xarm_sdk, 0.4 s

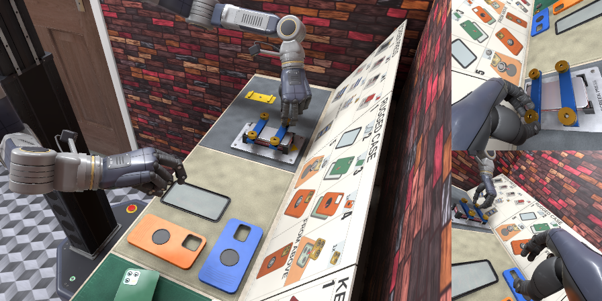R 437 -139 143, 39 35 -85, 63 57 53, 37, tips 15 20 125, 24 73 125, 6 73 125, -10 40 66, -21 39 59. L 561 265 68, 0 0 -100, -46 89 0, 19, tips 21 -29 125, 25 -65 127, 4 -61 125, -10 -42 57, -22 -40 52. Base. Camera 755 -508 635, -34 67 -66, 90 42 -3
right.set_servo_cartesian([436.8, -138.9, 142.6, 148.2, 0.0, 131.7])
right.set_gripper_position(331)
right.move_thumb(15.2, 20.2, 124.7)
right.move_index(23.7, 72.7, 125.2)
right.move_middle(6.0, 72.6, 125.2)
right.move_ring(-9.7, 40.1, 66.4)
right.move_little(-21.0, 38.7, 59.4)
left.set_servo_cartesian([561.2, 264.9, 67.8, -179.8, -0.2, -152.9])
left.set_gripper_position(170)
left.move_thumb(20.5, -29.0, 124.8)
left.move_index(24.6, -65.2, 126.7)
left.move_middle(3.7, -61.2, 125.1)
left.move_ring(-10.3, -41.7, 57.2)
left.move_little(-22.0, -40.2, 51.8)
base.move(0.0, 0.0, 0.0)

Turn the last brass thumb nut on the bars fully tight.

right.set_servo_cartesian([436.5, -139.1, 142.7, 148.2, -0.1, 131.7])
right.set_gripper_position(329)
right.move_thumb(15.3, 20.3, 124.7)
right.move_ring(-9.8, 40.9, 66.0)
right.move_little(-20.7, 38.8, 59.4)
left.set_servo_cartesian([559.6, 264.0, 67.7, -180.0, -0.3, -152.9])
left.set_gripper_position(329)
left.move_thumb(15.9, -20.9, 124.7)
left.move_index(23.6, -72.3, 125.5)
left.move_middle(4.7, -74.4, 124.8)
left.move_ring(-9.3, -38.4, 61.5)
left.move_little(-21.0, -39.2, 55.0)
